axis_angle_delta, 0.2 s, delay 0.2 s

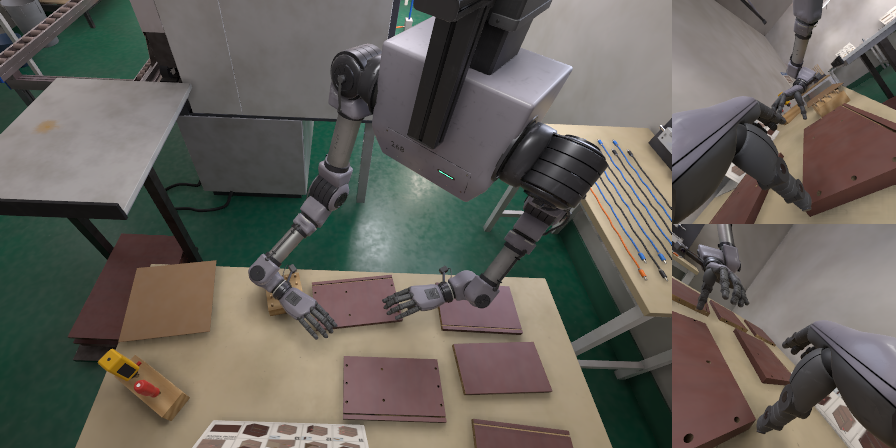R 333 -60 847, -6 62 -78, -7 78 62, 96, tips 15 -12 123, 26 105 124, 5 106 125, -16 106 122, -40 102 103. L 120 84 848, 51 -35 -79, -65 45 -62, 96, tips 15 12 123, 26 -105 124, 5 -106 125, -16 -106 122, -40 -102 103. Base. Camera 610 221 1855, -46 -40 -79, -68 73 3

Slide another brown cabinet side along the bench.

right position: 0.3 0.0 -3.4; rotation: -0.38 -0.90 -0.20 0.2; thumb: 0.0 0.0 0.0; ring: 0.0 0.0 0.0
left position: 0.1 -0.1 -3.5; rotation: -0.11 -0.55 -0.83 0.1; thumb: 0.0 0.0 0.0; index: 0.0 0.0 0.0; middle: 0.0 0.0 0.0
base: 0.0 0.0 0.0
